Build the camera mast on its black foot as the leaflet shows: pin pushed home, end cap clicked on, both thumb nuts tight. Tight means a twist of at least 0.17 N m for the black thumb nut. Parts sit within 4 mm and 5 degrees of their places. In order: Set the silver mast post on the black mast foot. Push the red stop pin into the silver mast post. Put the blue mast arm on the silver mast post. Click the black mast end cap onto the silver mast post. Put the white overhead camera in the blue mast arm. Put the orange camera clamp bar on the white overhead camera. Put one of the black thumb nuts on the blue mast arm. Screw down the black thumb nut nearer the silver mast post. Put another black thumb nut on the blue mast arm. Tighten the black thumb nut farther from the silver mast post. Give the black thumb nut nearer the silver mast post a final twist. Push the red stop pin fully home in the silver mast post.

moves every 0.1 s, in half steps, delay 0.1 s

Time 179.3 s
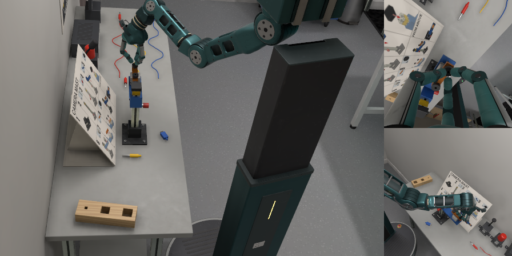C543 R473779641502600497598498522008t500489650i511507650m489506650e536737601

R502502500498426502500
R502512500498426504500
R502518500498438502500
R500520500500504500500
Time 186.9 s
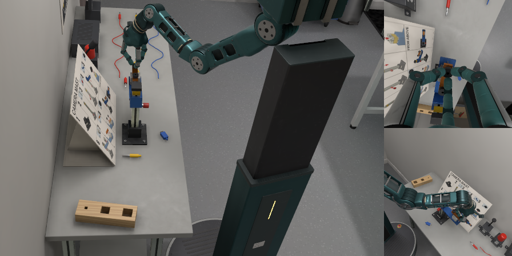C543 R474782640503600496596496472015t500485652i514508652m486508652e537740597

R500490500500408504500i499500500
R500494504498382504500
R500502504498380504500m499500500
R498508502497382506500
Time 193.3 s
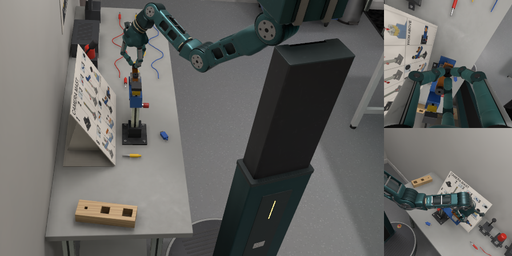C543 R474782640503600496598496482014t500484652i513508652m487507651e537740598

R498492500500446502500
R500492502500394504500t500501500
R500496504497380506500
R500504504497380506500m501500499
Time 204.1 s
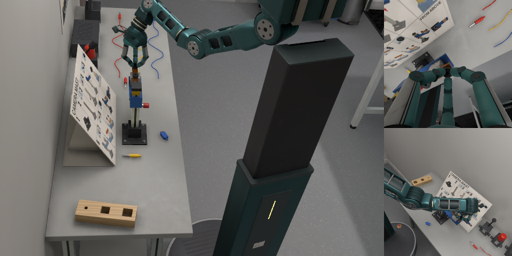C543 R474782641503600498578499563014t500485652i513507652m487508653e533731605

hold
hold
Ri500500499
R500508500500508498500
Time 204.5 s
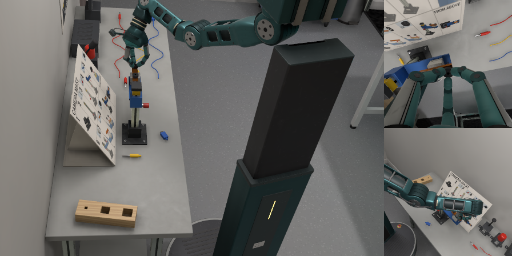C543 R474782640502600497562501578014t500485652i514508653m487508653e530724609

R500512502502550498500
R500516502502596496500
R502514498502620496500
R500512498502624496500
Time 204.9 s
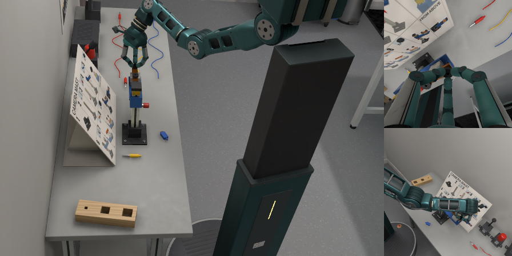C543 R474783641503600497590499544014t500485652i514508652m487508652e534731605

R500508498504626496500
R498504498504610496500i499499500
R498498500502528500500
R498492500500438502500
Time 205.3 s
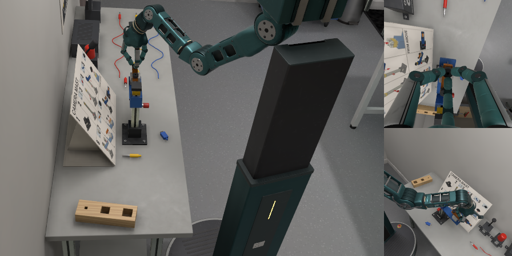C543 R474783640503600497595496469015t500485652i514508652m487508652e537741596

R500494502498390504500t500500501i498499500
R500498504497380506500
R500504504497380506500i500500501
R500510502497392506500t500500499i501500500
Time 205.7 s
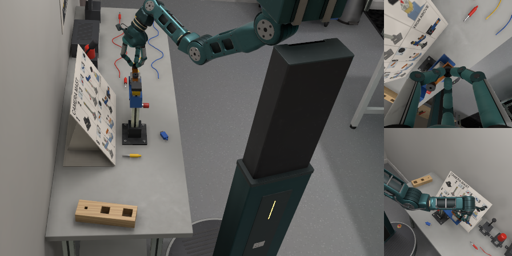C543 R474782640503600497590498544013t500485653i512507652m487508653e535735603

R500514498500470502500
R500516500502560498500
R502516500502612496500
R500514498502624496500
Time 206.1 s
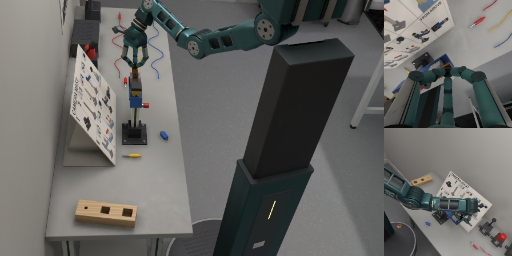C543 R474783641503600498589499546014t500484652i513508652m487507652e534731605

R498510498502626496500t500501500
R498504500502616498500
R498498500502538500500m498501501
R498494500502444502500
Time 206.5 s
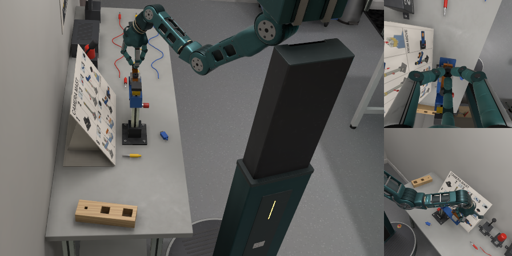C543 R474783640503600496595496469014t500484652i514508652m487507652e537741596

R500494502500392504500t500501500
R500496504497380506500
R500504504497380506500m501500500
R498510502497388506500t500499500
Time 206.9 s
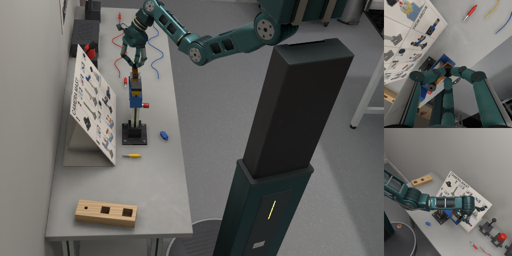C543 R474782640503600497591498542014t500485652i514508652m486508653e536736602

R498512500498460502500
R500516500500552498500
R502516500502608496500
R502514498504624496500
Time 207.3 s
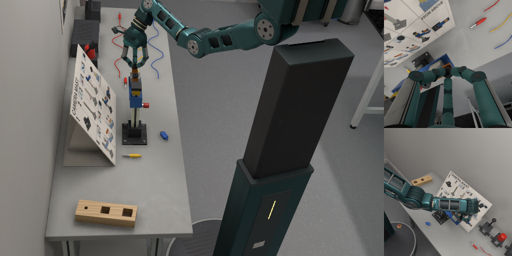C543 R474783640503600497588499548015t500484652i514508652m487508652e533730606

R500510500504626496500
R498504500502620496500t500501500
R498498500502546500500i499499500
R498494502500452502500
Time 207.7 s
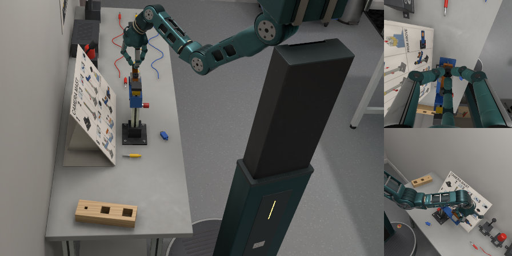C543 R474783640503600496595496469015t500484652i514508653m487507652e537741596

R500494502500396504500
R500494504497380506500t500501500
R500502502497380506500
R498510502497386506500
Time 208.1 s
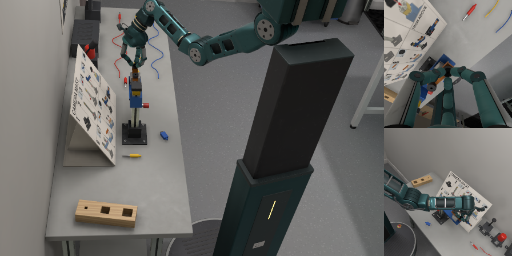C543 R474782640503600497592498540013t500485652i513507652m487508653e536736602

R498514500500452502500t500499500
R500516500500544498500
R500516500502604496500i501500500
R500514498502624496500
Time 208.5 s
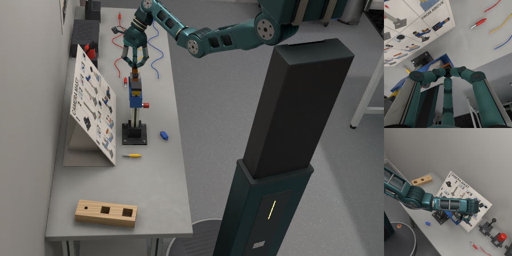C543 R474783641503600497587499550013t500485652i513507652m487508652e533730606

R500512498502626496500
R498506500504622496500t500499501
R498500500504556500500
R498494500500462502500
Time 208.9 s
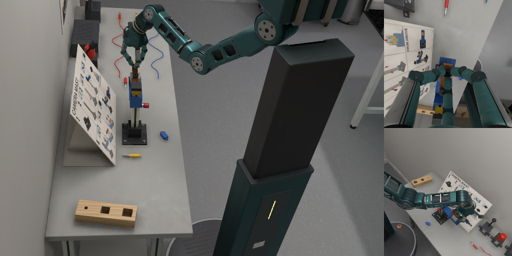C543 R474783640503600497595496470014t500485652i514508652m487507652e537741596

R500494502498400504500m499500501
R499496506497380506500
R500502504497378506500t500501500m500500499
R498508502497382506500m500500499
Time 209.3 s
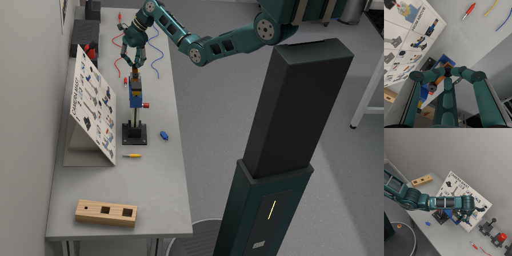C543 R474782640503600497596498527015t500484653i514508652m486508653e536736602

R498512500500444504500
R500514500502536500500t500500499
R502516500502600496500
R502514498502622496500m501499501
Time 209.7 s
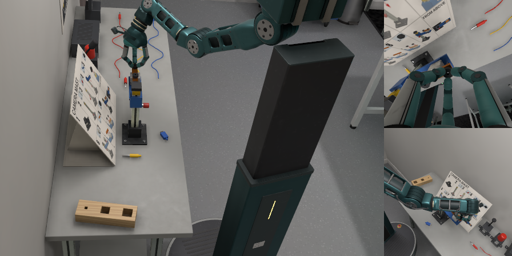C543 R474783641502600498585499552015t500484653i514508652m486508652e533730606

R500510498502626496500
R498506500502626496500
R496500502502566498500t500502500i499499500
R498494502502470502500m499501502
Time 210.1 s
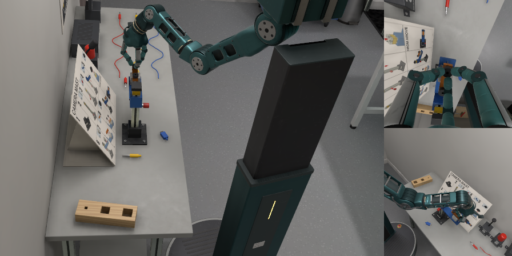C543 R474783640503600496595496470015t500483652i514508652m488507652e537741596

R500494502500402504500t500502500
R500496504497380506500
R498502504497380506500m500500499
R498508502497382506500t500499500
